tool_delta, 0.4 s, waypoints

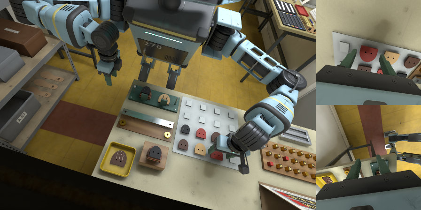R -123 540 462, 0 100 0, 23 0 97, 46. L 352 614 176, 2 100 1, -97 2 23, 67. Base. Camera 650, 13 84 53, 99 -15 0

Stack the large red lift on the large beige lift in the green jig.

R500500500500500500500 L500501515500501500500 B499500500
